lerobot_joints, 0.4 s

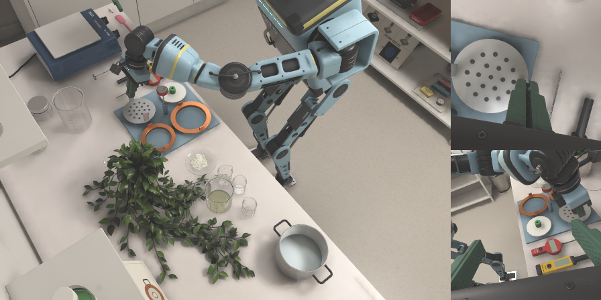R joints 92 41 -29 79 -58 99 -47, 534 -223 1157, -12 89 -44, 99 9 -8, 110. L joints 105 -7 -65 50 -131 94 59, 657 -25 966, 31 4 -95, 17 -98 1, 3. Torso joints 420. Camera 815 905 2022, -27 -47 -84, -89 45 4
{"right_j1.pos": 91.8, "right_j2.pos": 40.9, "right_j3.pos": -28.9, "right_j4.pos": 79.0, "right_j5.pos": -58.4, "right_j6.pos": 98.5, "right_j7.pos": -47.2, "right_grip.pos": 100, "left_j1.pos": 104.9, "left_j2.pos": -6.7, "left_j3.pos": -64.7, "left_j4.pos": 50.2, "left_j5.pos": -131.0, "left_j6.pos": 93.5, "left_j7.pos": 59.4, "left_grip.pos": 3, "t1.pos": 420.5}

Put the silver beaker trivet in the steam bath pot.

{"right_j1.pos": 91.8, "right_j2.pos": 40.9, "right_j3.pos": -28.9, "right_j4.pos": 79.0, "right_j5.pos": -58.4, "right_j6.pos": 98.5, "right_j7.pos": -47.2, "right_grip.pos": 100, "left_j1.pos": 109.1, "left_j2.pos": -6.3, "left_j3.pos": -63.0, "left_j4.pos": 48.6, "left_j5.pos": -129.0, "left_j6.pos": 96.0, "left_j7.pos": 57.1, "left_grip.pos": 0, "t1.pos": 420.5}
